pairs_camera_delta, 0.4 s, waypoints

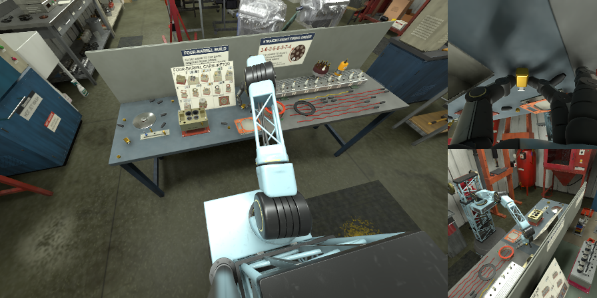R 151 -337 1137, -16 80 58, 90 36 -25, 21, tips 0 -24 176, 30 109 170, 0 20 178, -30 110 169. Base. Camera 1614, 0 -55 -83

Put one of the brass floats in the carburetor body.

position x=+0 y=-7 z=-10 rotation rx=+0.0 ry=-0.6 rz=-0.8 grip=-14 thumb thumb_x=+0 thumb_y=+10 thumb_z=-3 index index_x=+0 index_y=-5 index_z=+3 middle middle_x=+0 middle_y=-15 middle_z=-5 ring ring_x=+0 ring_y=-10 ring_z=+6 | base forward=+0 left=+0 turn_left=+0.0
